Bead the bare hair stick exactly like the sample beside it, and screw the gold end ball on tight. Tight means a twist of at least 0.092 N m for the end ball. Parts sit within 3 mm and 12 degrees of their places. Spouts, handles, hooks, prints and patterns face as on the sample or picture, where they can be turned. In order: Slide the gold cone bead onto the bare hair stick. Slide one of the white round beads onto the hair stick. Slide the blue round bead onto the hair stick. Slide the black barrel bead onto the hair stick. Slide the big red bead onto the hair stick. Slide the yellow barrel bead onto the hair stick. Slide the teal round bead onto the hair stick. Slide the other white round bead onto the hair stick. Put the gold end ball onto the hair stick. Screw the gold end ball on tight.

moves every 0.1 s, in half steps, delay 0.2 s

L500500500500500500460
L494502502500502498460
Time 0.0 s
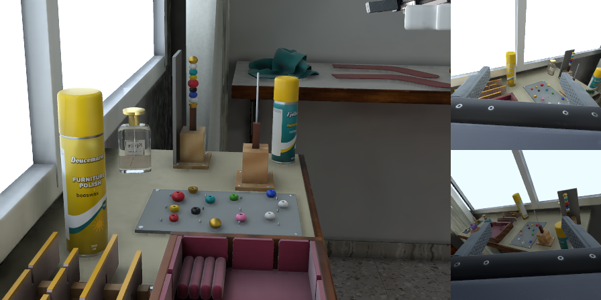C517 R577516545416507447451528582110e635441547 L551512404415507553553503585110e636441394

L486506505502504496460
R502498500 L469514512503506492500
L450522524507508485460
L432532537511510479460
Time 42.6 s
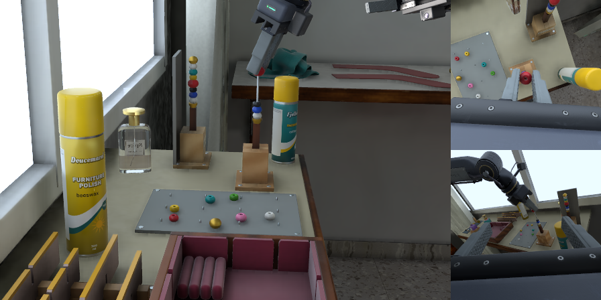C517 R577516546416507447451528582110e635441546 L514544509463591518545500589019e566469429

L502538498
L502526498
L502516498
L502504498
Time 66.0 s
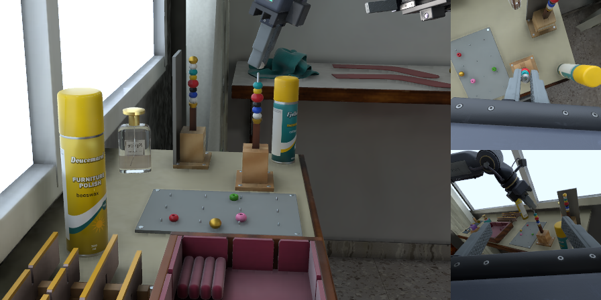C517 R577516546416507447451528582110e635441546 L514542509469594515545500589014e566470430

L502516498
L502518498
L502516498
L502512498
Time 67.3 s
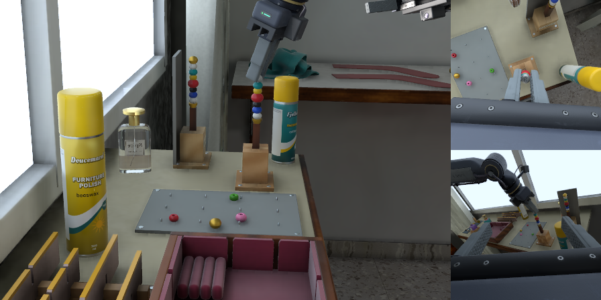C517 R577516546416507447451528582110e635441546 L514547509469594516545500589026e565471431

hold
L508498495
L516498493
L527498482500498498500
L540500469500492496500
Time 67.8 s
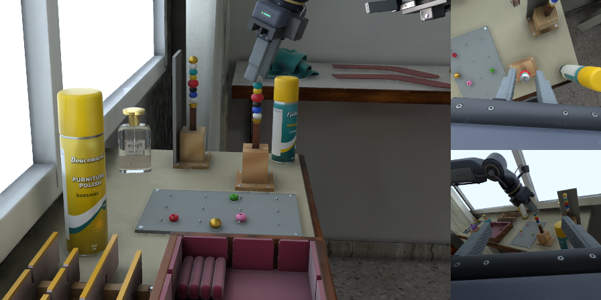C517 R577516546416507447451528582110e635441546 L515547509469594516545500589030e565471430

L537510451500484494497
L519524433499476492500
L497536426501472488500
L479542427501468486500
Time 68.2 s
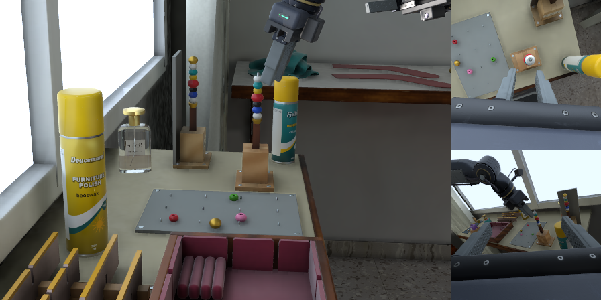C517 R577516546416507447451528582110e635441546 L521549501470595513538499593030e568467424

L471542432499468486500
L470542436499466486500
L468540440499466486500
L468540442499466486500
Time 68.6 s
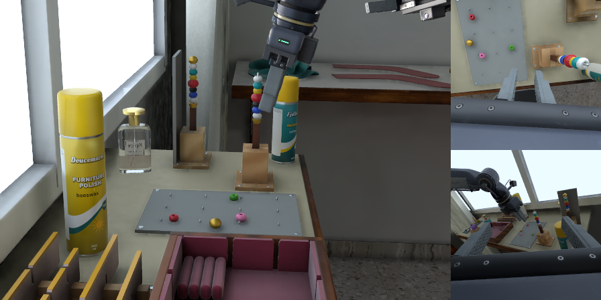C517 R577516546416507447451528582110e635441546 L517557486478597507515496599027e565470419

L468542440499466486500
L468544440501466486500
L468546440501466488500
L468548438499468488500
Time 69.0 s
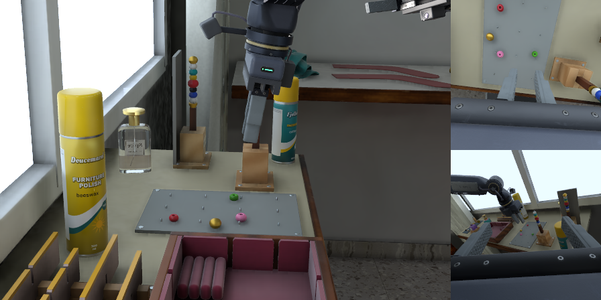C517 R577516546416507447451528582110e635441546 L510565476486599503493496600027e562475417

L470550442499470488500
L472552444499472488500
L479548453499478492500
L488538469500486496500
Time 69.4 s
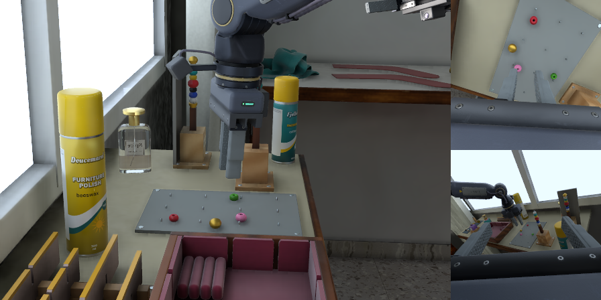C517 R577516546416507447451528582110e635441546 L503577462496600500467499594027e556486413

L495526482500492498500
L499512492500496498500
hold
hold
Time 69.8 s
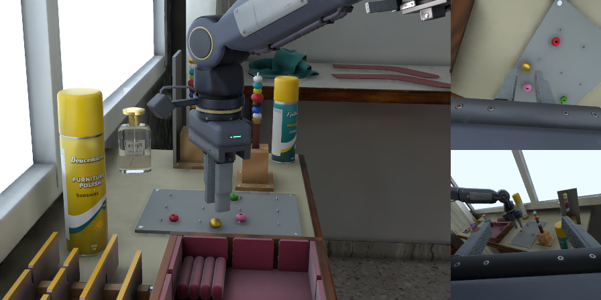C517 R577516546416507447451528582110e635441546 L500585456500600500458500591027e554490412

hold
L500504500
L500512500
L500522500
L502526500
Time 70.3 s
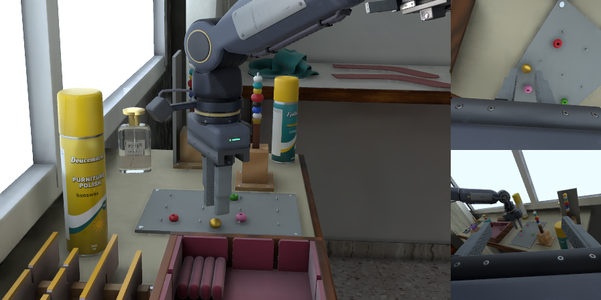C517 R577516546416507447451528582110e635441546 L500586456500600500457500591027e554491412

L502522498
L502514498
L500508500
hold
